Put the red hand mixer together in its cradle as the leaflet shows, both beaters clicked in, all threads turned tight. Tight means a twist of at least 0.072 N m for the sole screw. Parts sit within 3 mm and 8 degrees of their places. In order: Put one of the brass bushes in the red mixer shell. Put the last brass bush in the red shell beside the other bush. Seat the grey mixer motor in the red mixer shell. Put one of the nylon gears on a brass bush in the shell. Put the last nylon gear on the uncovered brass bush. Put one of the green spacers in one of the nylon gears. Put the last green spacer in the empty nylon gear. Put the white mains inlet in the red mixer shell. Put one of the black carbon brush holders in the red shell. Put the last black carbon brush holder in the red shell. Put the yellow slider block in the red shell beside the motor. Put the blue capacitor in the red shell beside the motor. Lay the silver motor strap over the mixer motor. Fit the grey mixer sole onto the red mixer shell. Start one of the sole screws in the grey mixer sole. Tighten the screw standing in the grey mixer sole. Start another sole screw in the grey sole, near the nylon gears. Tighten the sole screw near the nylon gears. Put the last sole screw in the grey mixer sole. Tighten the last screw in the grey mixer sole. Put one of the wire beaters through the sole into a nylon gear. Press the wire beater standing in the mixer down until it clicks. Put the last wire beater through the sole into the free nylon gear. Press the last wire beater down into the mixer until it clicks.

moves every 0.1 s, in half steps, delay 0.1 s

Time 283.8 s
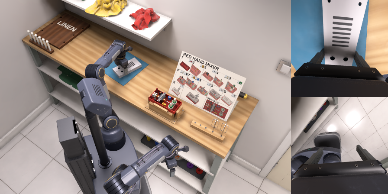C552 R522857414500600500530500405110e462801364 L450864598500600500559500419090e419795527

L539426457500474500500
L555426440500464500500
L566434426500456500500
L574444419500452500500
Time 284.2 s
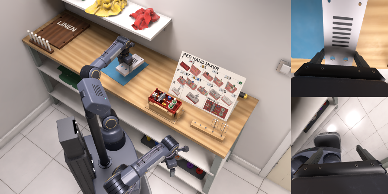C552 R522857414500600500530500405110e462801364 L461848586500600501578501438090e413795525

L574454417498448500500
L576458417498444500500
L579462414498440498500
L581466412500436498500
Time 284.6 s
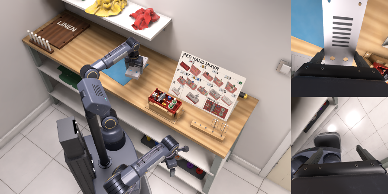C552 R522857414500600500530500405110e462801364 L478839568500600500597500475090e414795526

L579470412500436500500
L579472414498438500500
L579476414498438498500
L581478410500438498500
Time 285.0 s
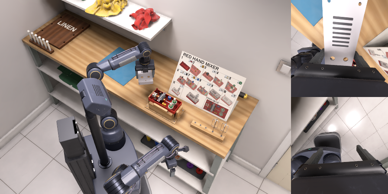C552 R522857414500600500530500405110e462801364 L496833549500600500598500521090e423795529

L582480408500440500500
L579486412498442500500
L581490412500446498500
L579496412500452498500
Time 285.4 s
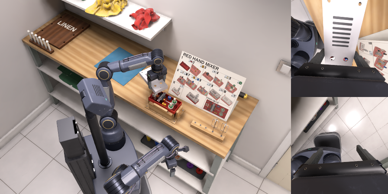C552 R522857413500600500530500405110e462801364 L514830529500600500580500560090e439795529

L574504415500458500500e577502471
L561514431500468500500
L548522444500476498500
L529526467498484498500
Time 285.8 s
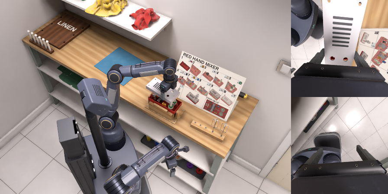C552 R522857413500600500530500405110e462801364 L528833513499600500562500579090e454795523

L511526488498492500500
L500528498500496500500
L498530500
L498530500
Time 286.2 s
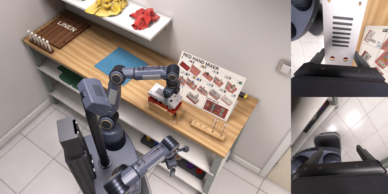C552 R522857413500600500530500405110e462801363 L530839511500600500558500581090e454795523

L498528502
L498516502
hold
hold
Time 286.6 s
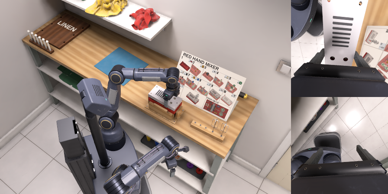C552 R522857413500600500530500405110e462801364 L530843511500600502558499581090e454795523

hold
L500506502495500497500
L501508504493500496500
L501508506493502496500
L499508504
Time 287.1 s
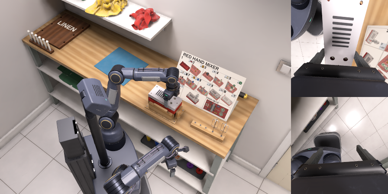C552 R522857413500600500530500405110e462801364 L530843511501600500558500581090e453795524

L498502502
L498502500
L498506500
L496508499
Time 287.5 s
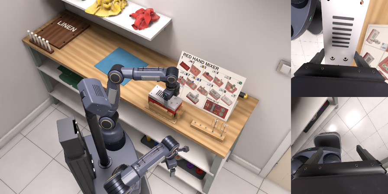C552 R522857413500600500530500405110e462801364 L530844512502600498559501581090e452795524

L498498500
hold
hold
hold
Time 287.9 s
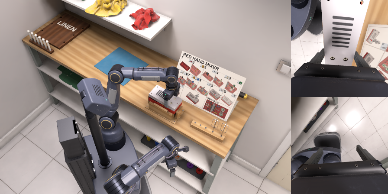C552 R522857413500600500530500405110e462801364 L530844512501600498559501581090e453795524

hold
hold
L496496501
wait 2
L498498500
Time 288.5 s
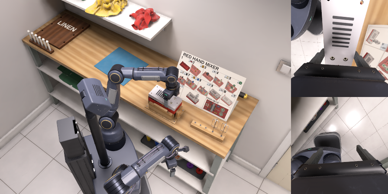C552 R522857413500600500530500405110e462801363 L530844512502600498559501581090e452795524

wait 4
L496498501
hold
hold
hold
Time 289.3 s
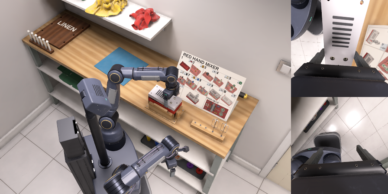C552 R522857413500600500530500405110e462801363 L530844512502600498559501581090e452795524

hold
L498498500498498498500
L500496498497498493500
L500498498
L498502500
L498504500
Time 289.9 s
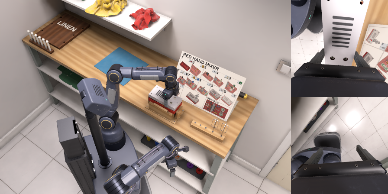C552 R522857413500600500530500405110e462801363 L530844512505600496558500581090e451795525

L498504500
L498504500
hold
L498502502
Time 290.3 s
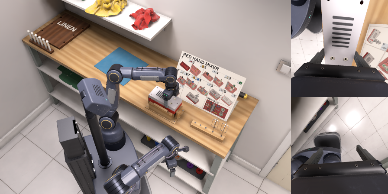C552 R522857413500600500530500405110e462801364 L530845512504600496558500581090e451795525

L498502502
hold
L496500499
L496500499500500500500
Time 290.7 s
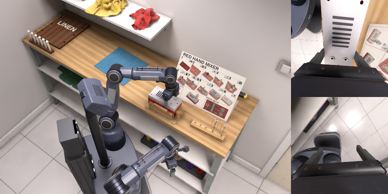C552 R522857413500600500530500405110e462801364 L530845512505600496558500581090e451795525

hold
L498500500500500500510
L498500500500500500505
hold
hold
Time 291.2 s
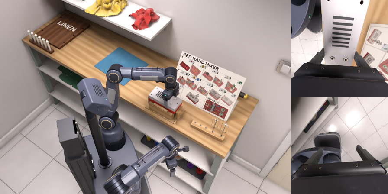C552 R522857413500600500530500405110e462801364 L530846512505600496558501581099e450795525

hold
hold
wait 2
R498496500 L498496502
R498490500e500492500 L498490502e500492500
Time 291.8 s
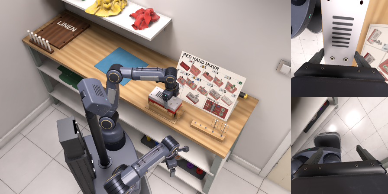C552 R522857413500600500530500405110e462801364 L530845512505600496558501581095e450795525

R498482500e500482500 L498482500e500482500
R498474500e500474500 L498474500e500474500
R498468500e500466500 L498468500e500466500
R498458502e500460500 L498458500e500460500
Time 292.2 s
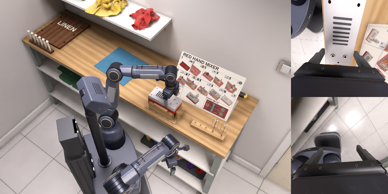C552 R522851413500600500530500405110e462795364 L530840512505600496558501581095e451790525

R498452502e500458500 L496452499e500458500
R498448500e500458500 L496448499e500458500
R498450500e500458500 L498448500e500458500
R496456499e500458500 L498454500e502458500
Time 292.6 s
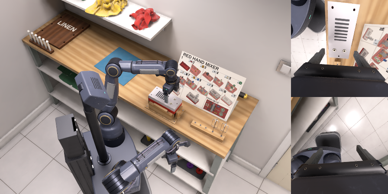C552 R522841413500600500530500405110e462786364 L530829512505600496558501581095e451781525

R498458500e500458500 L498458502e500458500
R498460500e500460500 L498460502e500460500
R498458502e500460500 L498458500e500460500
R498460502e500460500 L498460500e500460500
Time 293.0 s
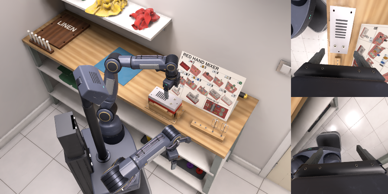C552 R522832413500600500530500405110e462777364 L530820512505600496558501581095e451771525

R498458500e500458500 L498458500e500458500
R496460499e500458500 L498458500e500458500
R498456500e500458500 L498456500e500458500
R498458500e500460500 L496460499e500460500
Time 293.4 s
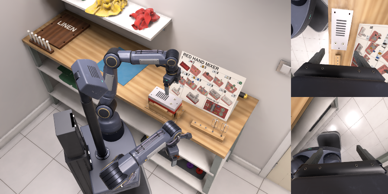C552 R522823413500600500530500405110e462768364 L530811512505600496558501581095e451762525

R498456500e500460500 L496456499e500460500
R496460499e500460500 L498458500e500460500
R498458500e500458500 L498456502e500458500
R498460500e500458500 L498460502e500458500
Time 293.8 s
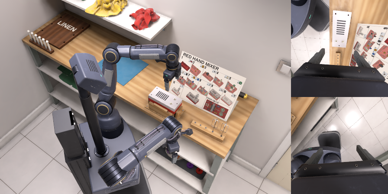C552 R522814413500600500530500405110e462759364 L530802512505600496558501581095e451753525

R498460502e500460500 L498460500e500460500
R496458501e500460500 L498458500e500460500
R496458499e500460500 L496460499e500460500
R498460500e500460500 L496462499e500460500
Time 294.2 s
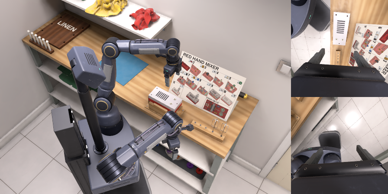C552 R522805413500600500530500405110e462750363 L530793512505600496558501581095e451744525

R498460500e500460500 L498458500e500460500
R498460500e500460500 L498458502e500460500
R498458500e500460500 L498458502e500460500
R498458500e500460500 L496460499e500460500
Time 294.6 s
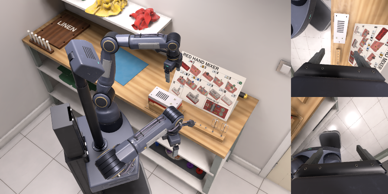C552 R522796413500600500530500405110e462741364 L530784512505600496558501581095e451735525

R496460501e500460500 L496460499e500460500
R496464501e500460500 L498464500e500460500
R498472500e500460500 L498472500e500460500
R498482500e500474500 L496482499e500474500
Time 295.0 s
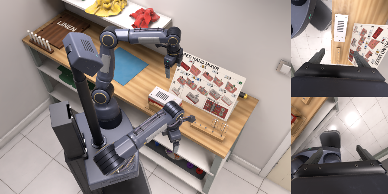C552 R522789413500600500530500405110e462732364 L531777512505600496558501581095e451727525

R496490499e500490500 L496490501e500490500
hold
hold
L498494500
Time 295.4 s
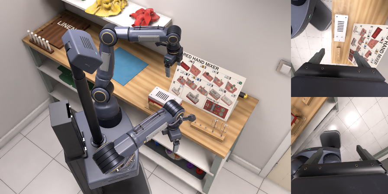C552 R522788413500600500530500405110e462731363 L530776512505600496558501581095e450725525

L501486496500502500500
L508480491
L522496480500504500500
L537522469502508500486
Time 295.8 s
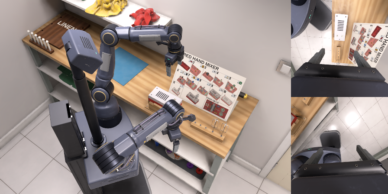C552 R522787413500600500530500405110e462731363 L532774510505600496559501581095e452725524

L549552461502510500500
L555574458502514500460
L555590458502518500460
L553596460500520500460
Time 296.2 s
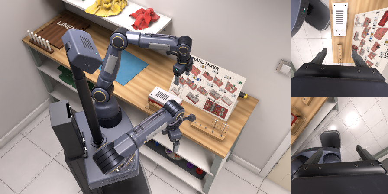C552 R522787413500600500530500405110e462731363 L545790501503600497568500573069e467730520

L549598461500520500460
L546602462502520500464
L543602468502522500500
L541604470502522500500e566546487
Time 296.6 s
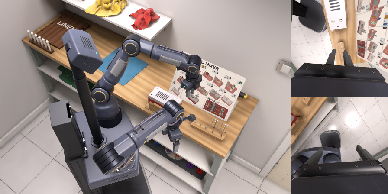C552 R522787413500600500530500405110e462731363 L555809493501600498577500564019e478735516

R498498502 L536610473502520500500
L534610474502520500500
L529610479500518500500
L522608484500516498500
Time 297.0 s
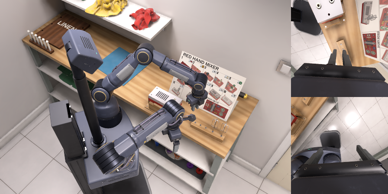C552 R522787413500600500530500405110e462731363 L563834487500600499586501550018e493746512

L515598489502514498500
L508584491502510500500
L503560496500506500500e524536501
L500540502
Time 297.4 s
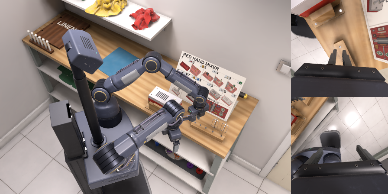C552 R522787413500600500530500405110e462731363 L567856484499600500591501542018e503759509

L498518502
hold
hold
hold
L497508504
